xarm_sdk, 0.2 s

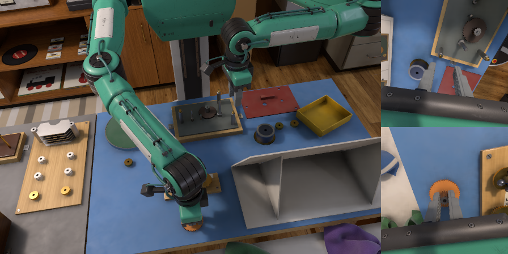R 795 -88 24, -1 0 -100, -100 -2 1, 15. L 490 88 133, 1 0 -100, -99 -14 -1, 34. Base. Camera 1145 -76 784, -65 2 -76, 11 99 -7
right.set_servo_cartesian([795.3, -87.7, 24.2, 179.5, -0.3, -88.6])
right.set_gripper_position(112)
left.set_servo_cartesian([490.1, 87.8, 133.1, -179.5, 0.1, -82.1])
left.set_gripper_position(260)
base.move(0.0, 0.0, 0.0)

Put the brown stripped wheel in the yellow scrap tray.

right.set_servo_cartesian([795.5, -88.0, 23.8, 179.6, -0.3, -88.6])
right.set_gripper_position(0)
left.set_servo_cartesian([457.3, 39.5, 128.6, -179.9, 0.1, -86.3])
